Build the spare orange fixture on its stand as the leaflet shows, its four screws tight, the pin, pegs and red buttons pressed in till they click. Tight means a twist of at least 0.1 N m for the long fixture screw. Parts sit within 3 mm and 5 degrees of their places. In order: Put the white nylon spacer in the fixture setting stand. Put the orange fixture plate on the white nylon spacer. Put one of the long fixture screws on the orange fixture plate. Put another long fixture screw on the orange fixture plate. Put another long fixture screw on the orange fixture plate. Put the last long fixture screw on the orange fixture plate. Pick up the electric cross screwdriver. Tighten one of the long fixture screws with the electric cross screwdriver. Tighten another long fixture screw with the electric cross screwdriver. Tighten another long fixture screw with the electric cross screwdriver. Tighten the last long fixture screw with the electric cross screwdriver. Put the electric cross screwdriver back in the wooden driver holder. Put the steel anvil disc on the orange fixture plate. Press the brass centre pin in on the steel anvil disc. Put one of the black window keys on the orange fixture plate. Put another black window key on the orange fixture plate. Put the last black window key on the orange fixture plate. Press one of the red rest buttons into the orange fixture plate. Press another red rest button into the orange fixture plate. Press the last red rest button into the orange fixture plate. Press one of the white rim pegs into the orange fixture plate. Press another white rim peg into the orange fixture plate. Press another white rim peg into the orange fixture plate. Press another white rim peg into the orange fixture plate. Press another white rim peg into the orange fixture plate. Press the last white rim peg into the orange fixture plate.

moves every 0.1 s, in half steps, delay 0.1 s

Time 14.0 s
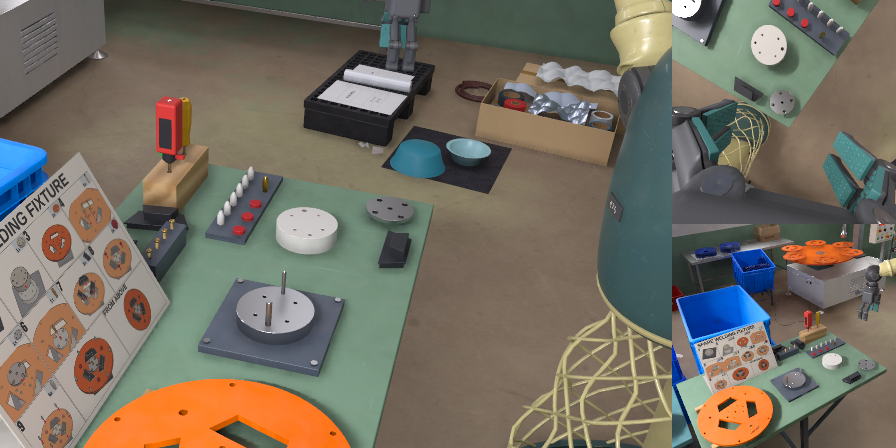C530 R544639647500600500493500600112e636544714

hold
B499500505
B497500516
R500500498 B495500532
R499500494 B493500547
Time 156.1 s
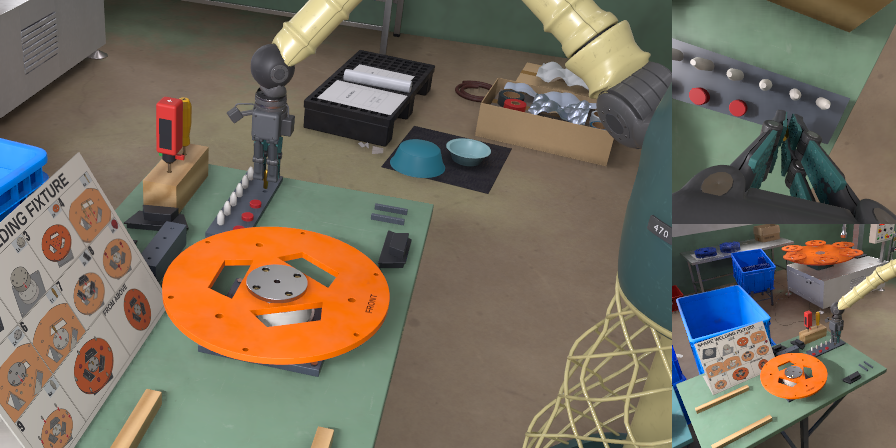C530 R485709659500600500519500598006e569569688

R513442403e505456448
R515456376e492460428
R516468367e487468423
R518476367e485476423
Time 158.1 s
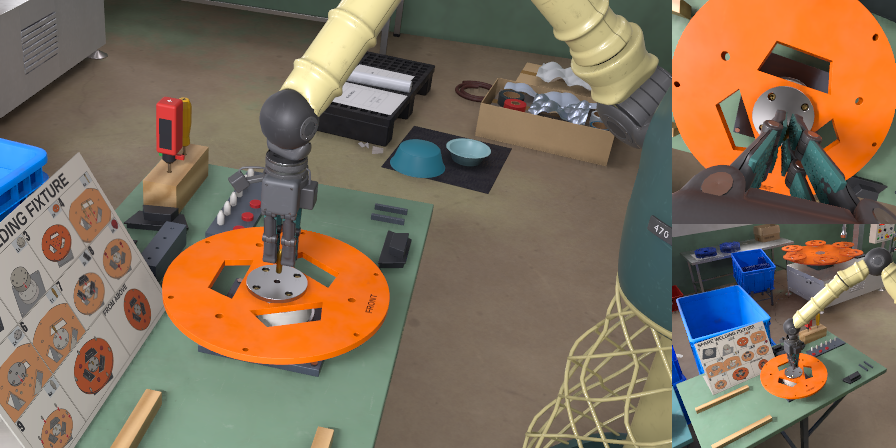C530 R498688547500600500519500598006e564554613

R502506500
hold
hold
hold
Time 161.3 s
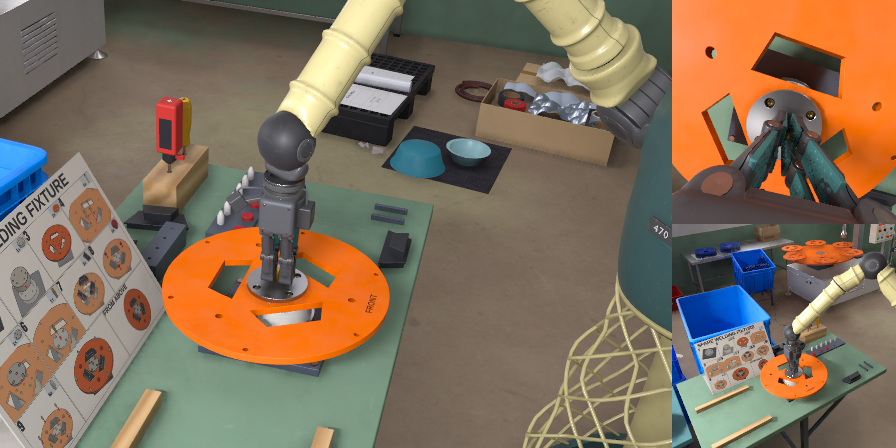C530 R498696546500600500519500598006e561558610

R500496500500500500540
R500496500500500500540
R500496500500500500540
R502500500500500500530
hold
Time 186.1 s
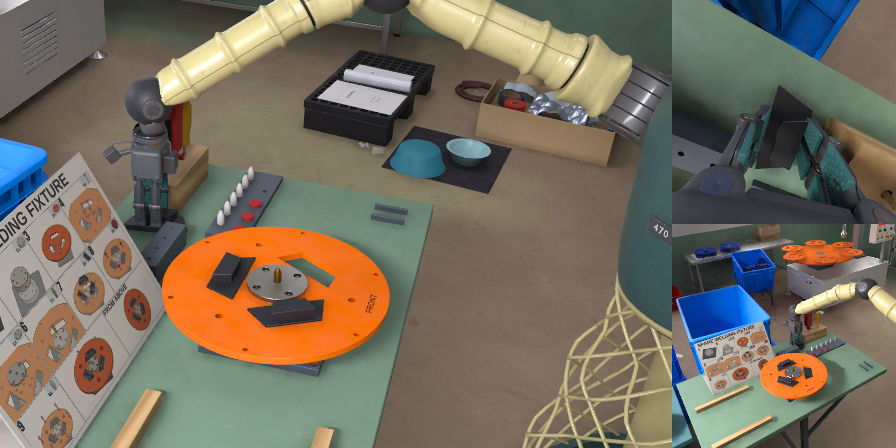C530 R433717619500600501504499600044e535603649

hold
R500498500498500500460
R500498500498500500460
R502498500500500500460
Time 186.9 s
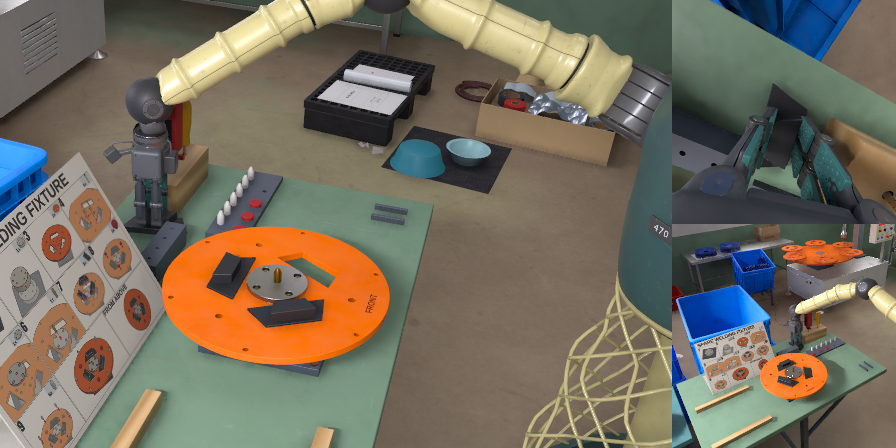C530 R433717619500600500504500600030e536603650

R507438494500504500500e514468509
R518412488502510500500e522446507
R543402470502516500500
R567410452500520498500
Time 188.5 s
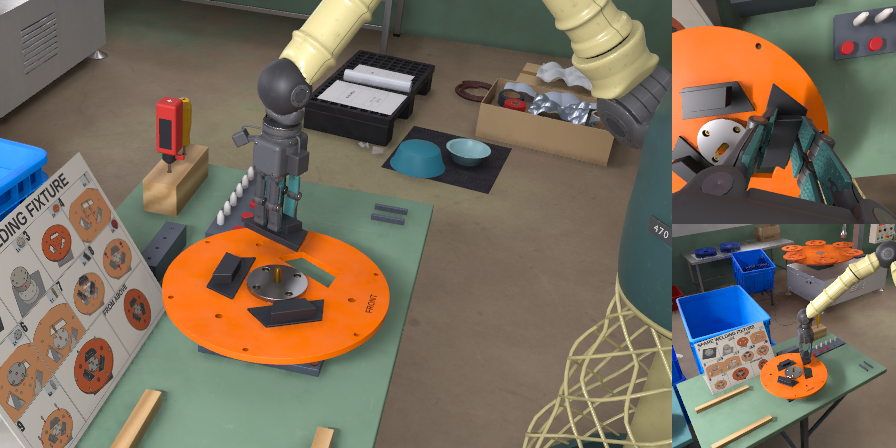C530 R494687575499600500559500581030e569548628

R551518464500510498500
R536524476
R519522485500502498500
R507518494498502500500
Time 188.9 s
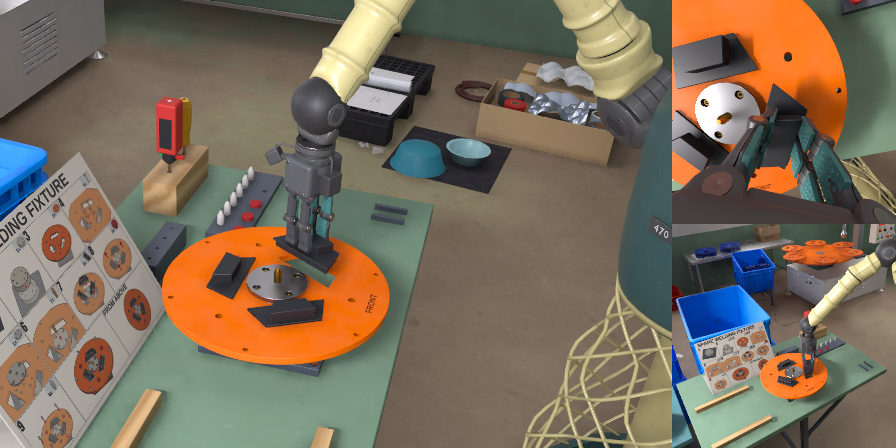C530 R509690565500600501566500575030e573545619

R502512500
R500504500500500500500
hold
hold
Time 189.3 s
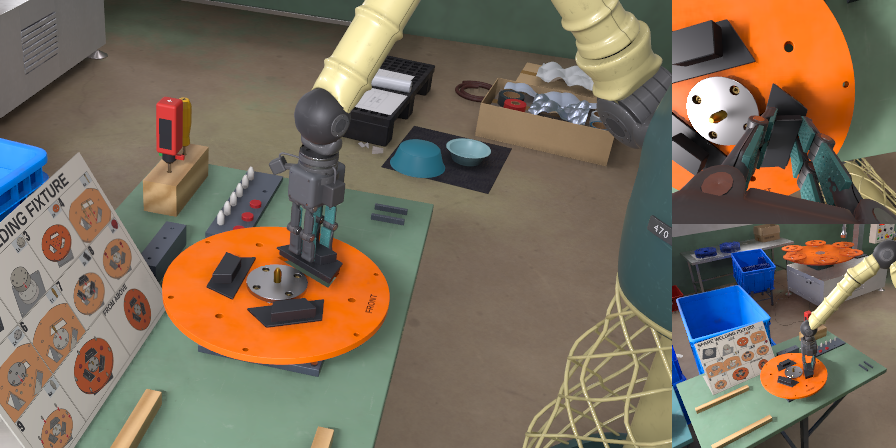C530 R510693564500600500567500574030e572546617

hold
hold
R502500500
hold
hold
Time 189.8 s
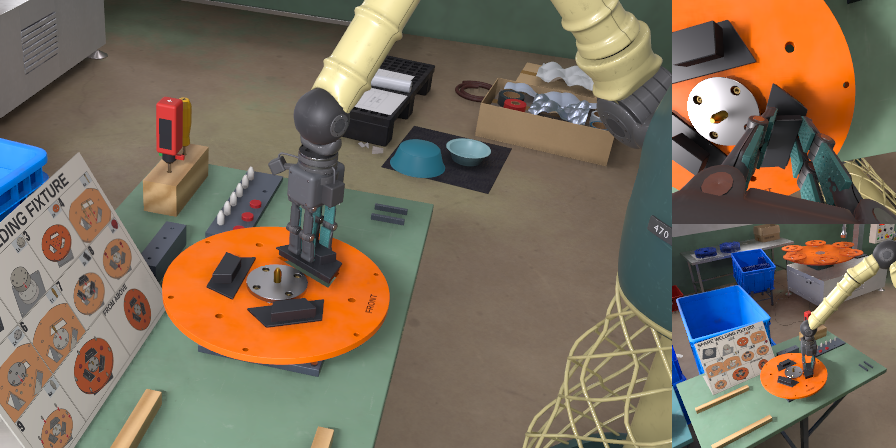C530 R510693564500600500567500574030e572546617

R500498500
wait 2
R498502500502500498500
R496504501503500495500
R498508500
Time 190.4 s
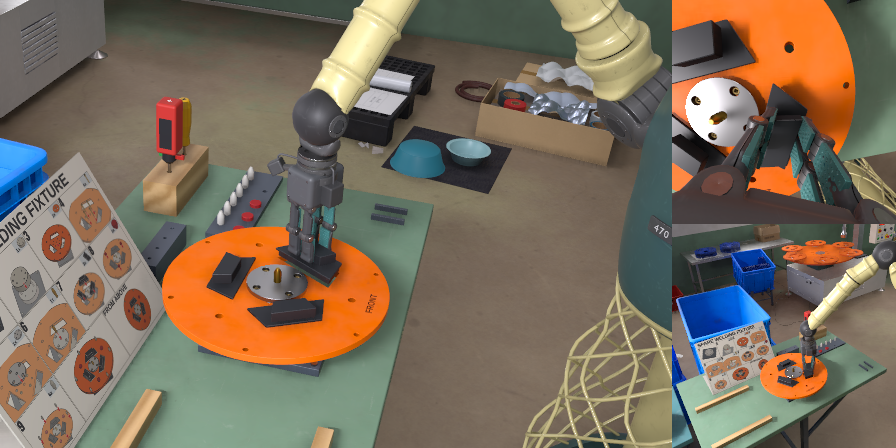C530 R510693564501600501567499574030e571547617

R500510500502500498500
R502510500
R502508500
R500508500
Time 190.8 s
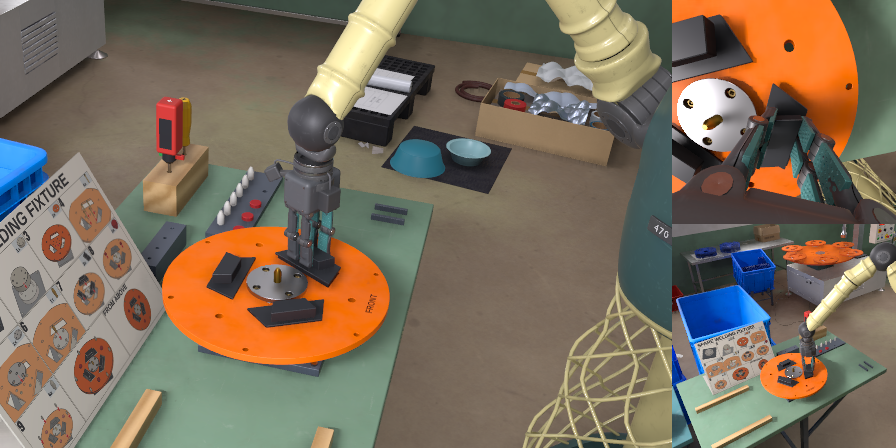C530 R510696564503600502567497574030e569548616

R500508500
hold
hold
hold
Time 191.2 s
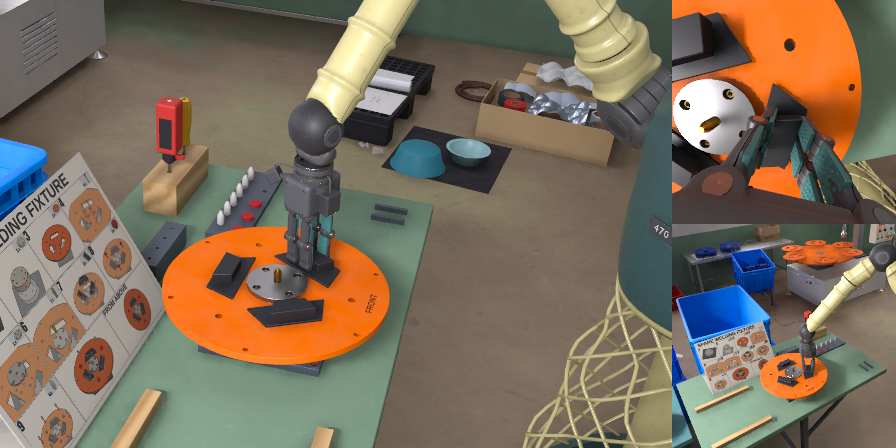C530 R510697564502600502567497574030e569549615

R502502500500500500510
R502502500500500500508
hold
hold
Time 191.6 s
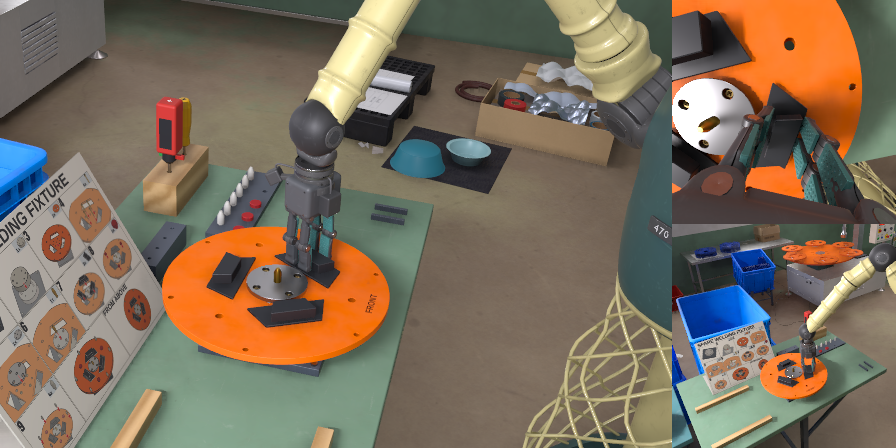C530 R510697564502600502567497574038e569549614

R500490500e500498510
R500476500e507492515
R500462500e516484517
R502454500500496500500
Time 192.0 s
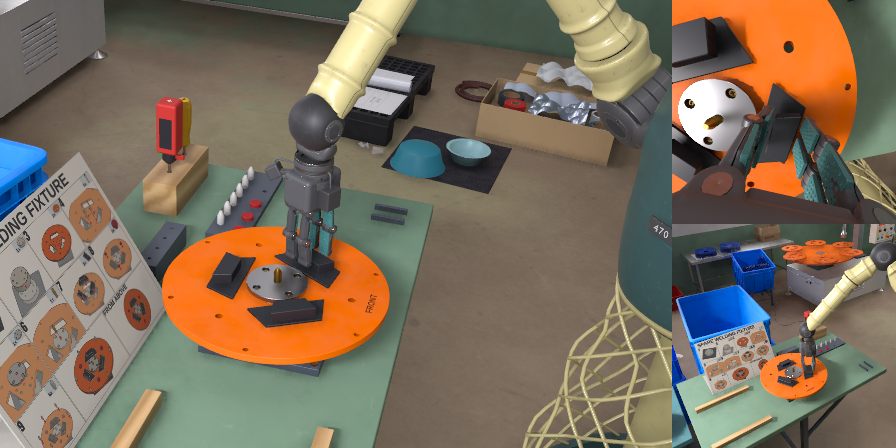C530 R510695564502600502567497574038e570548616

R485464524500488500500
R452484568500480500500
R429506604498474500500e468530595
R420522618498470500500e459544610
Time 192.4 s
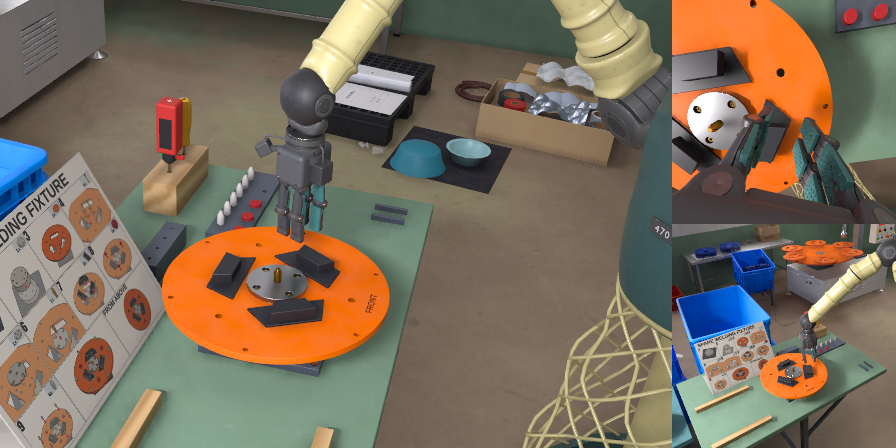C530 R503688574502600502558497581038e571546625

R420528620498466502500e460552605
R421532616498464502500e464554598
R427536606500468502500e466558585
R436544592500474502500e470558568
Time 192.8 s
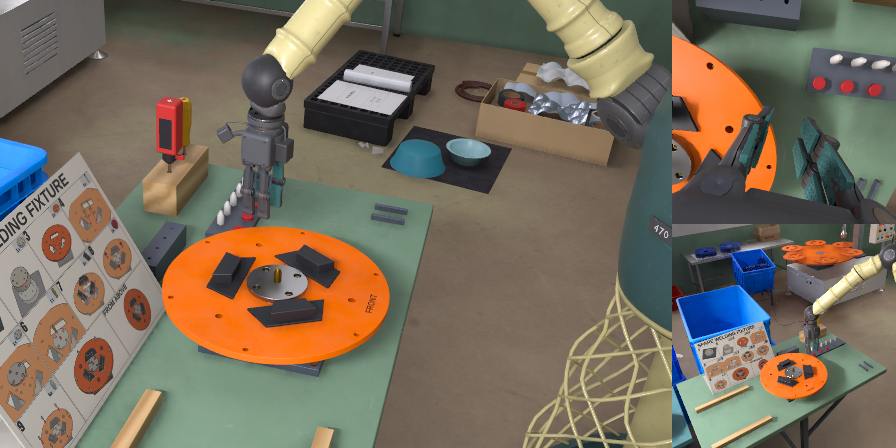C530 R485694600501600500535499594038e562558649

R452548570500480502500e474552547
R468546548500488502500
R483538524500492502500
R494530510
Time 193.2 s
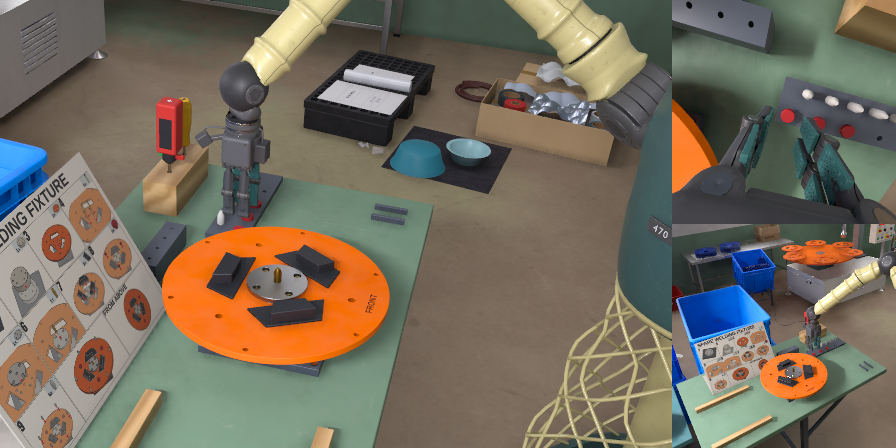C530 R476705614501600500523500597038e556569661

R498520502500498502500
R500510498
hold
hold
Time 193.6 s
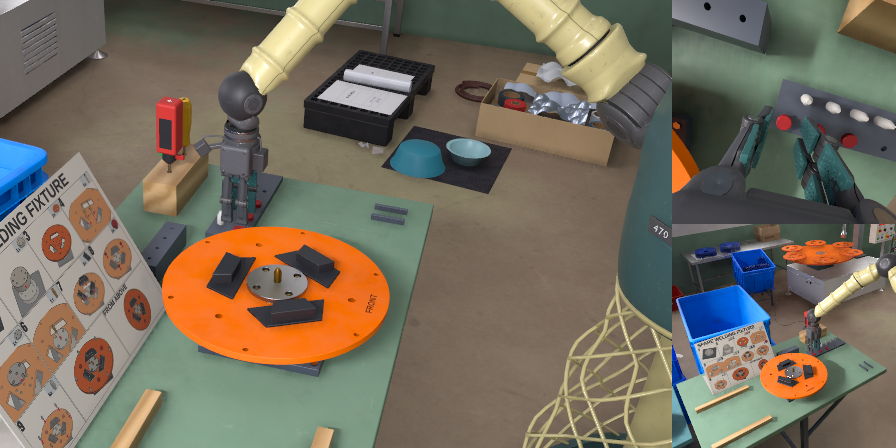C530 R475709615500600500521500598038e554572661

hold
R502500500
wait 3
R502514500
R504528499
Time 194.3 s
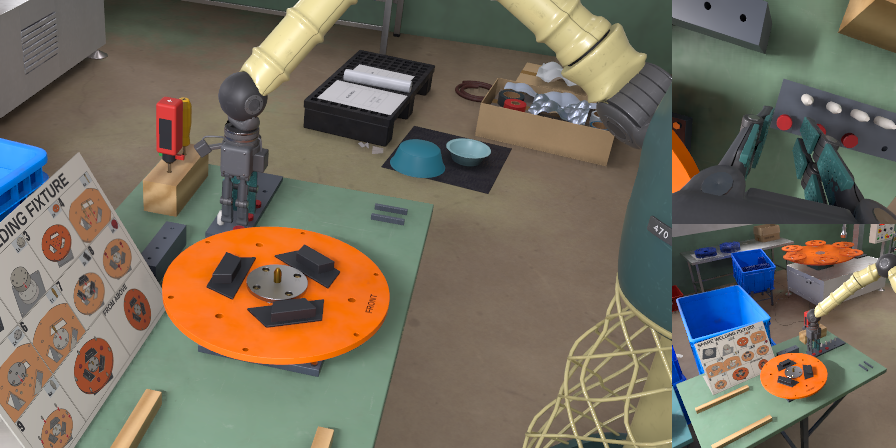C530 R475709615500600500521500598038e554572661

R504536499
R502532500
R502518500
hold
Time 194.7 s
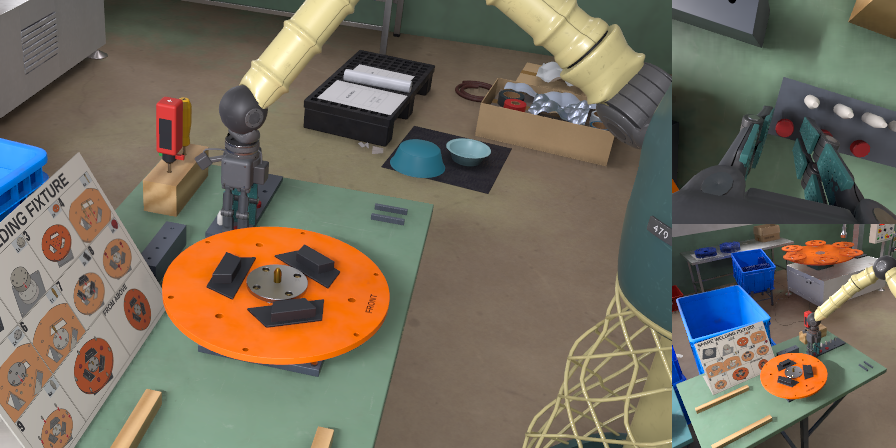C530 R476716615500600500521500598038e551575659

hold
hold
hold
R500500500500500500462
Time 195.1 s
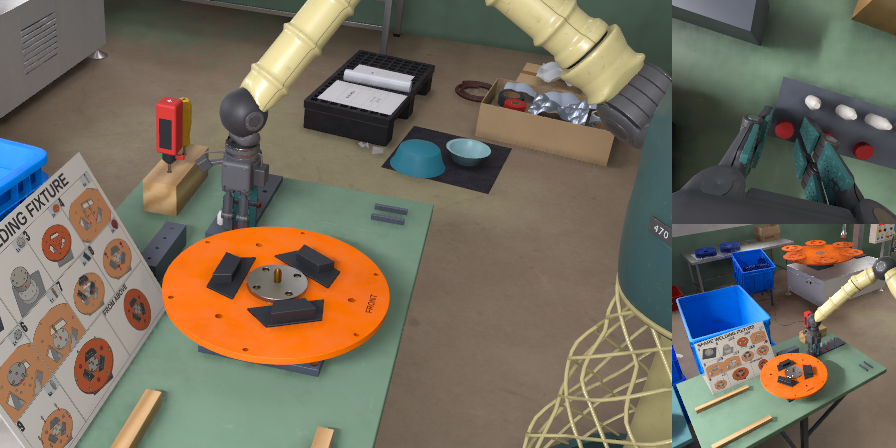C530 R476717615500600500521500598038e551576659

hold
hold
hold
hold
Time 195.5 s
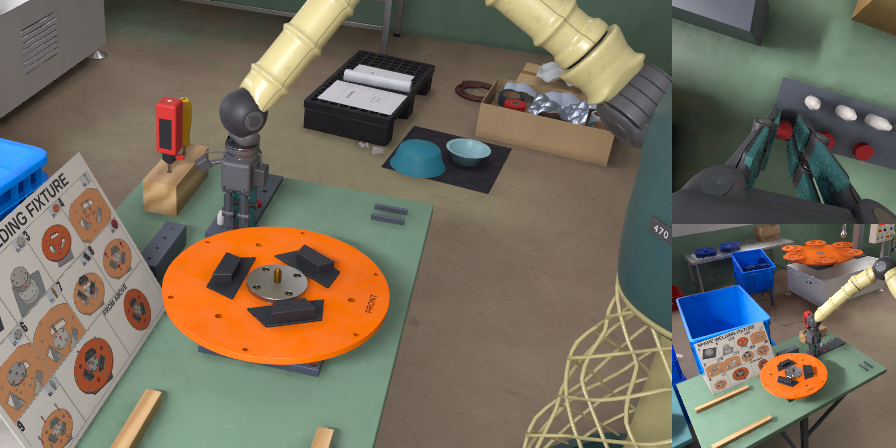C530 R476717615500600500521500598020e551576659

hold
R502492498e502500508
R502480498
R502460500
R502434500
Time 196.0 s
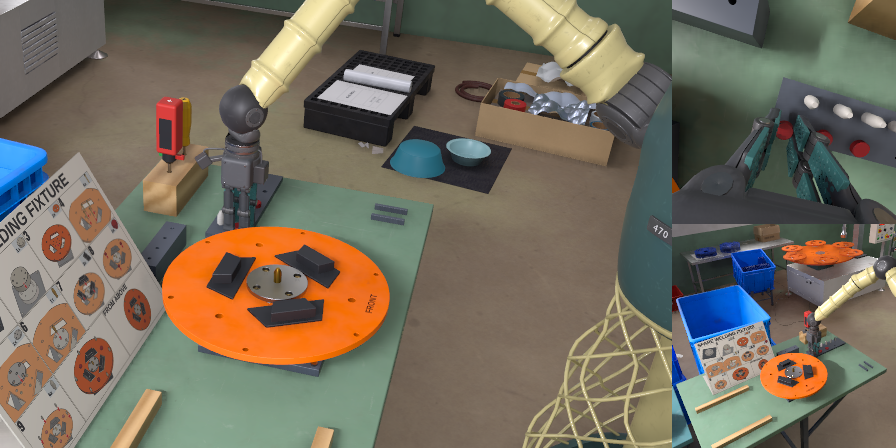C530 R476714615500600500521500598020e552575660

R502412481e530460504
R503400450e528456486
R502412418e517460457
R502436391e504472434
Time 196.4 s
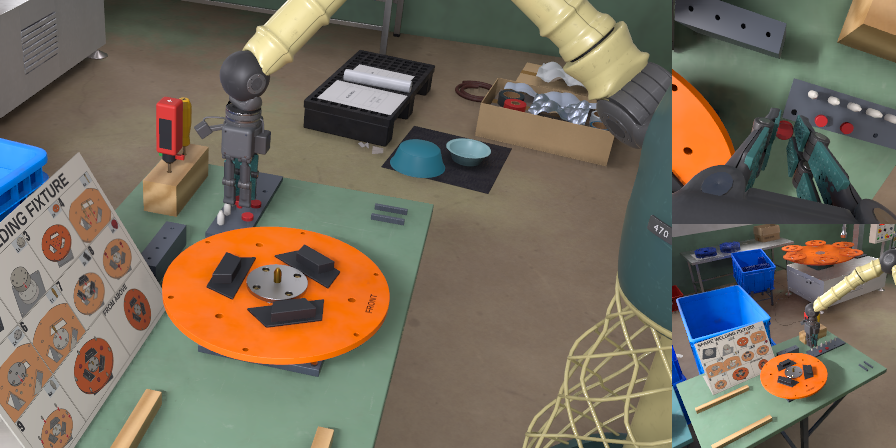C530 R476695608500600500521500598020e558566660

R503462376e492486420
R502478369e487496413
R502486369e484500411
R504488368e486504411
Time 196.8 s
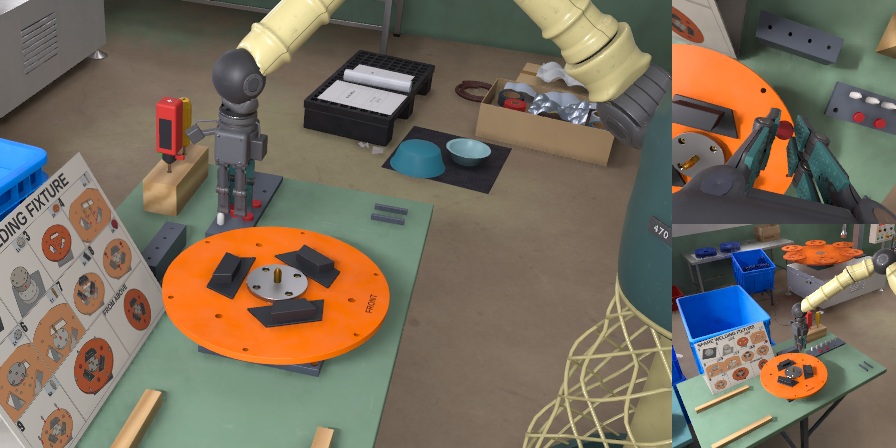C530 R476687580500600501521499598020e557562643

R504488368e488508410
R504488368e492512410
R503490366e492518408
R502494372e492522410
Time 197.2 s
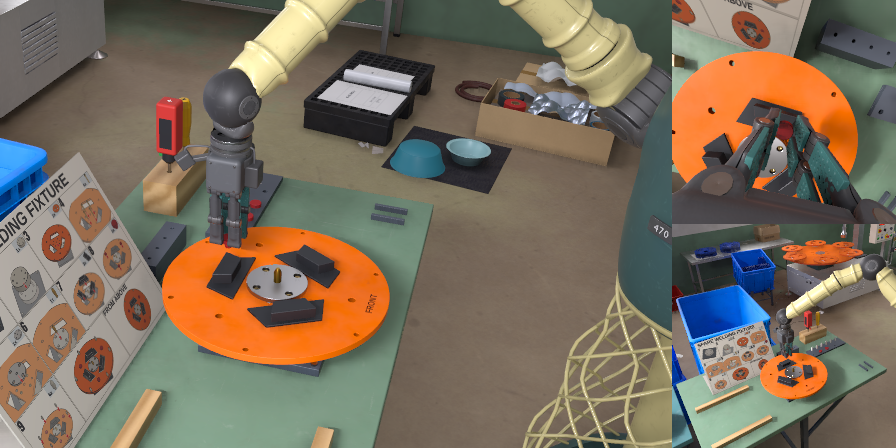C530 R477685555500600500521499598020e555564622

R501504385e494526417
R503516403e492530428
R503528430e490530447
R501534457
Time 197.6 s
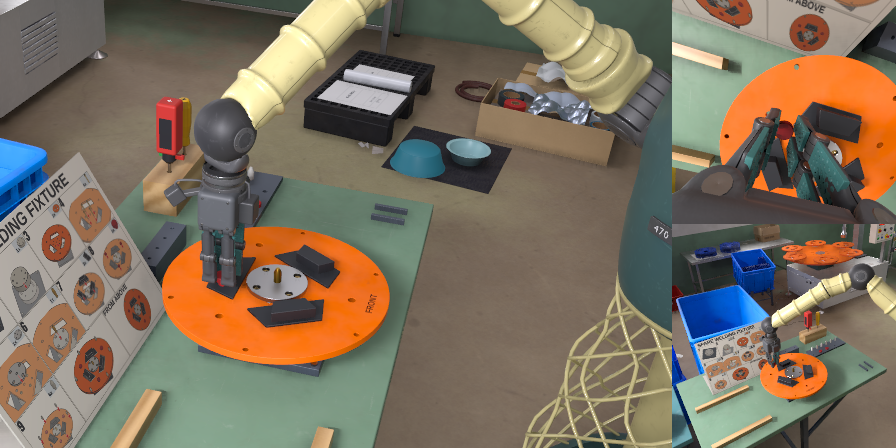C530 R477686529500600501521499598020e553570603

R500532480
R499526494
R500516500
R500508500
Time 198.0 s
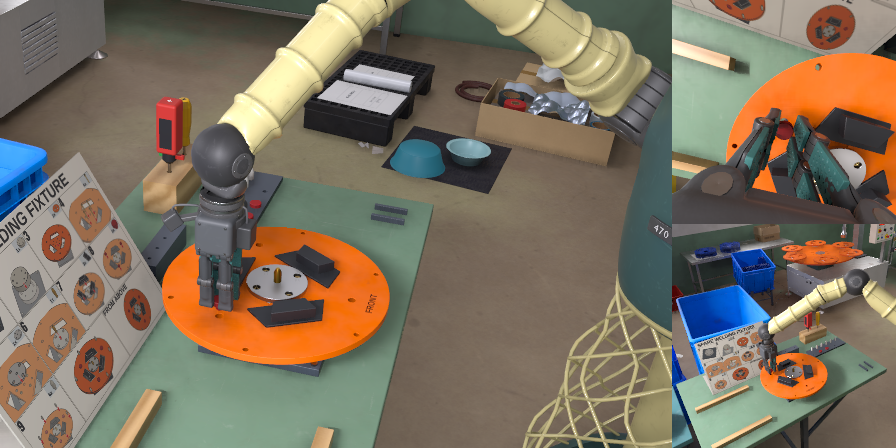C530 R477693523500600500521500598020e551575597

R500504500
hold
hold
hold
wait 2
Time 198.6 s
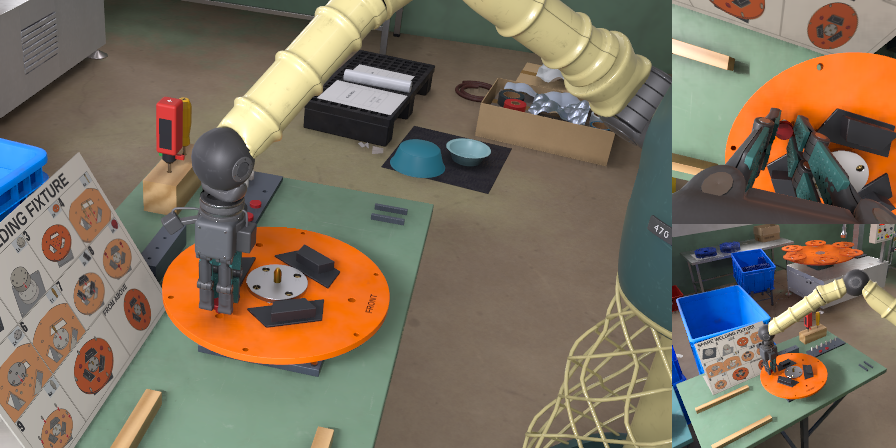C530 R477694523500600500521500598020e551575597

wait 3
R502502500
R502506500
R500508500
R500508500
R502510500
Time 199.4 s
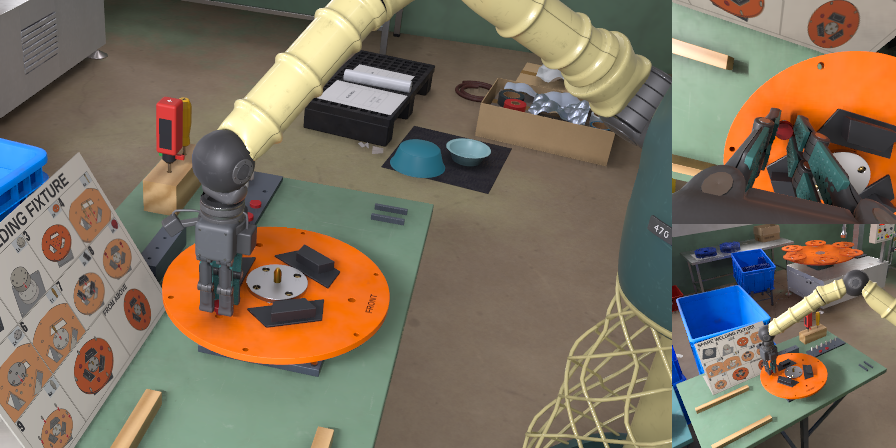C530 R477695523500600500521500598020e550576596

R502510500
R500510500
R500510500
R500510500
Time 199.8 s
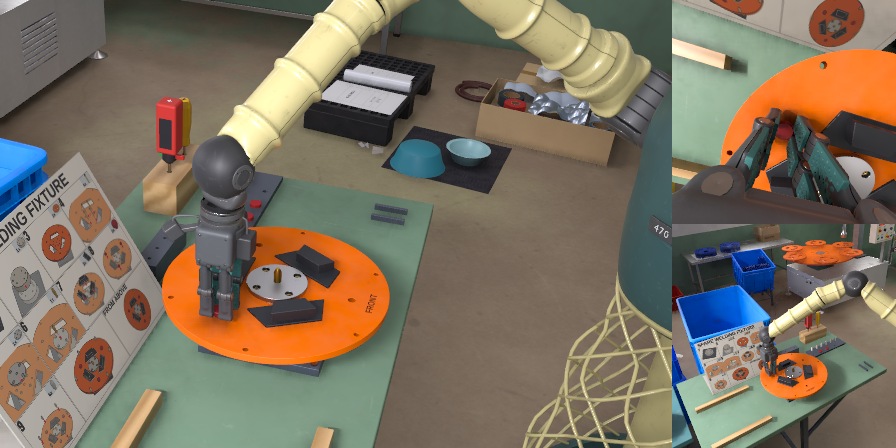C530 R477697523500600500521500598020e550577596

R502510500
R502512500
R500516500
hold
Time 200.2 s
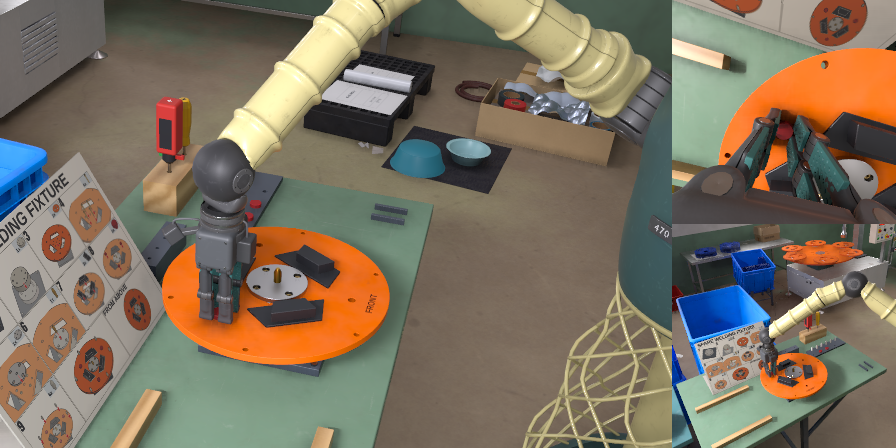C530 R477699523500600500521500598020e550577596

R500516500
hold
hold
R502506500
R502498500
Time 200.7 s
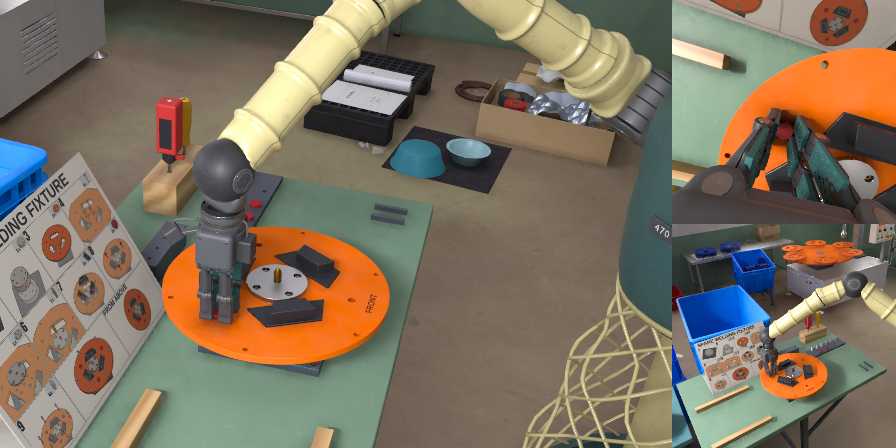C530 R477699523500600499521501598020e550578596

R502496500
hold
hold
R502498500500500500500
hold
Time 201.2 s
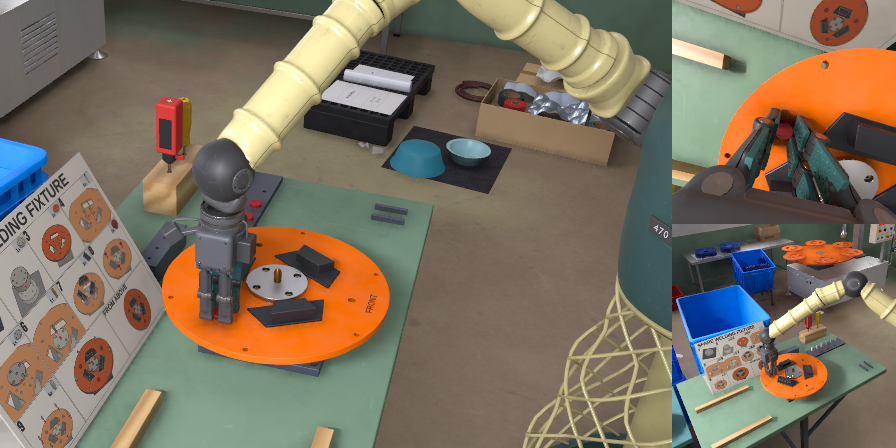C530 R477699523500600499521501598020e550577596

hold
hold
R502500500500500500500
hold
hold
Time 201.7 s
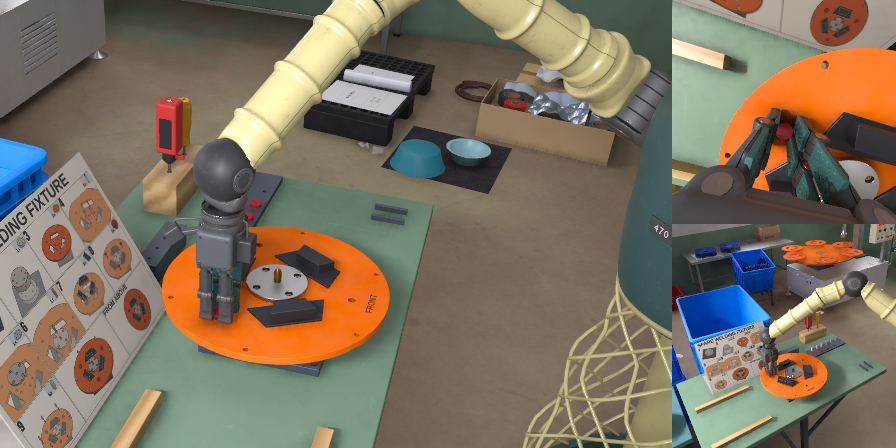C530 R477699523499600498521502598020e550577596

hold
R502500500500500500518
hold
hold
R500498500
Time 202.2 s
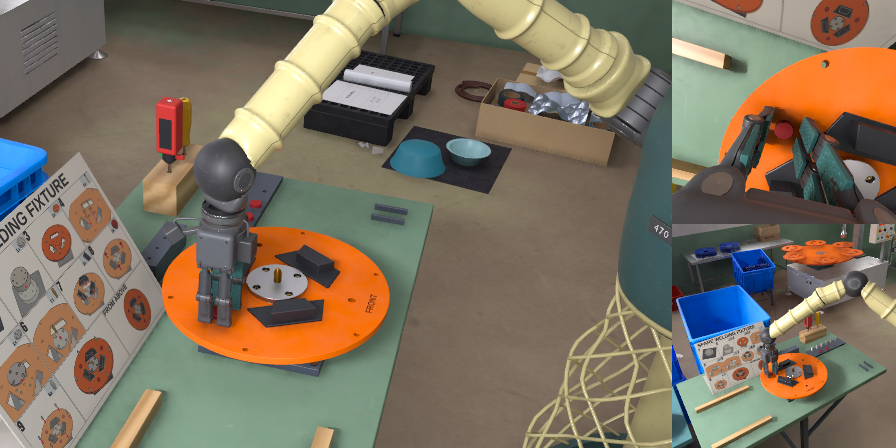C530 R477699523499600498521502598039e550577597

R500494500502500500500
R500480500504500499500
R500462498
R500444498
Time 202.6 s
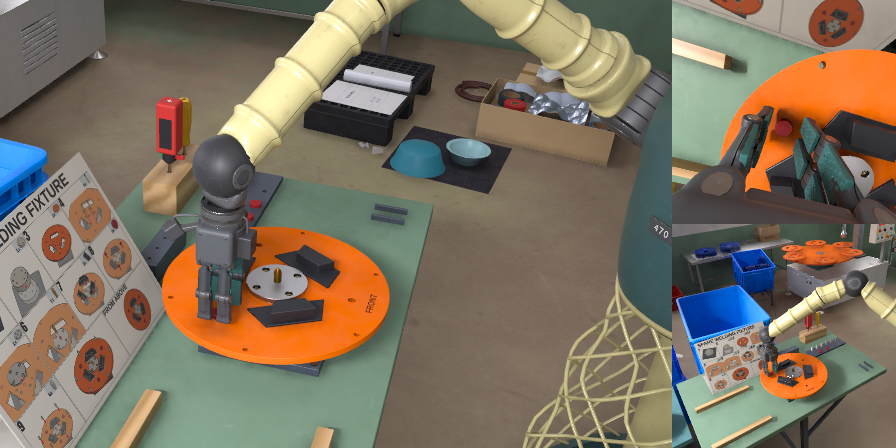C530 R477696523500600500521500598039e550576596

R503440512
R501454561e511464557
R502478612e506462591
R502500639e504468603
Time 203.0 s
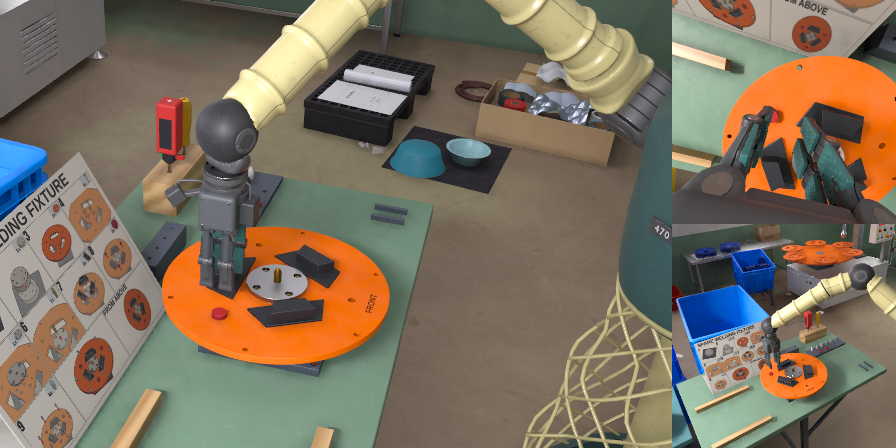C530 R477685532499600500521500598039e554569602

R501512641
R502518639
R504520638e508488599
R503520643e508494601
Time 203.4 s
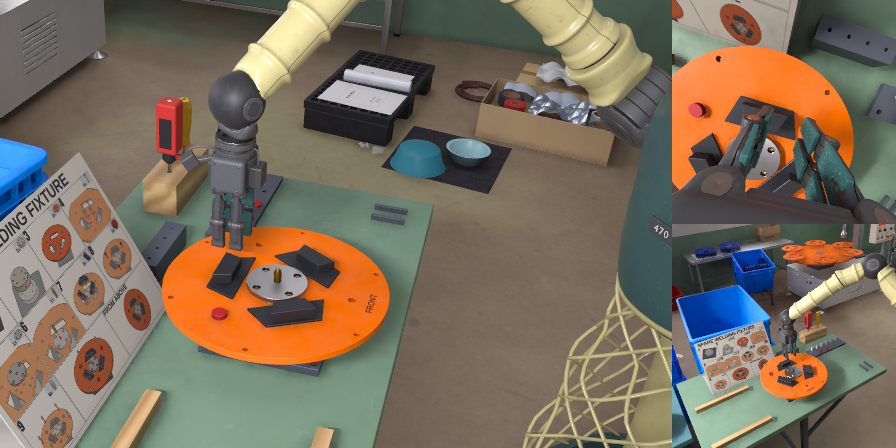C530 R478687559500600500521500598039e555563624

R501520643e511498598
R501520643e515500597
R502520639e516504593
R503522634e516508589
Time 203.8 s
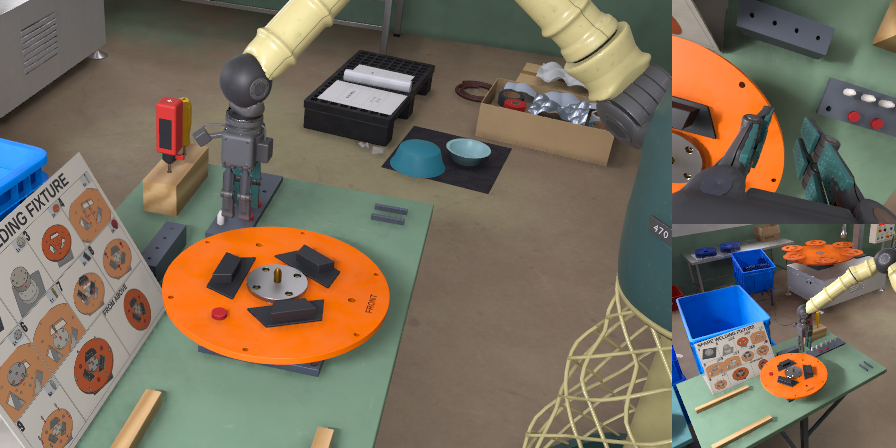C530 R478693595500600499521501598039e558562647

R502526629e514512581
R500534613e509518568
R501542588
R503544559
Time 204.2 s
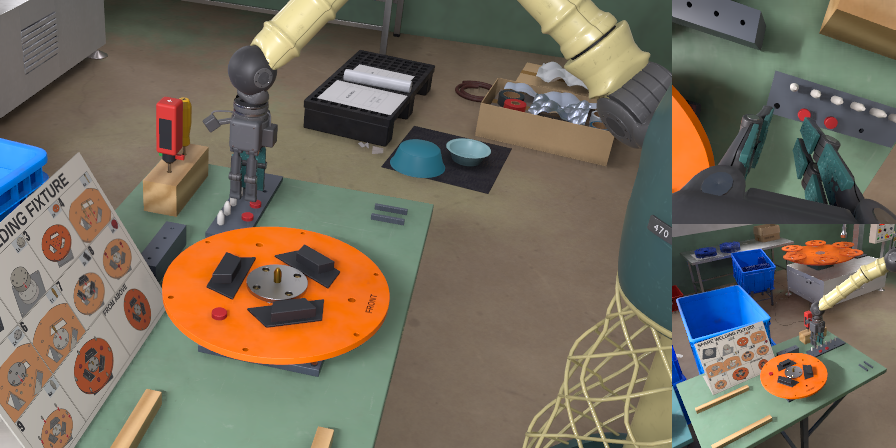C530 R479699621500600499521501598039e561565666

R501542534
R501532514
R501522504
R500512500
